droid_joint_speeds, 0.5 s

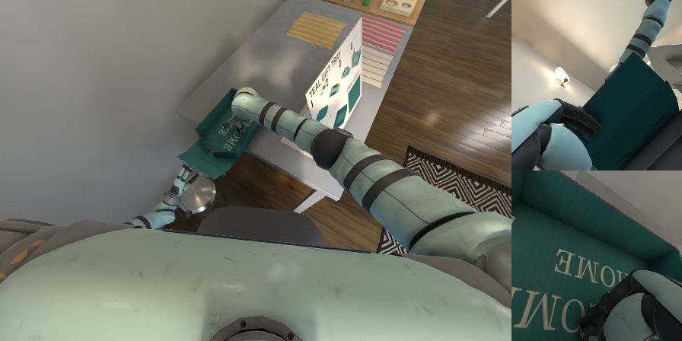R joints 65 -3 -60 45 60 -71 48, 505 117 812, -21 -12 -97, 83 50 -24, 0, tips 10 29 103, 18 35 103, 4 38 103. L joints -8 41 -41 74 7 84 -23, 321 273 788, 86 -42 -27, -24 12 -96, 59, tips 12 -4 105, 17 -75 105, 3 -76 105. Torso joints 296. Base. Head 6 63. Camera 89 9 1400, 39 4 -92, 10 -100 -1

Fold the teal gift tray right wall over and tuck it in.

[0.00, 0.00, 0.00, 0.00, 0.00, 0.00, 0.00, 1.00, 0.000, 0.000, 0.000, 0.000, 0.000, 0.000, 0.000, 0.000, 0.000, 0.07, -0.06, -0.02, -0.10, -0.02, 0.01, 0.01, 0.25, 0.000, 0.000, 0.000, 0.000, 0.000, 0.000, 0.000, 0.003, 0.002, 0.000, 0.000, 0.000, 0.000, 0.00, 0.00]
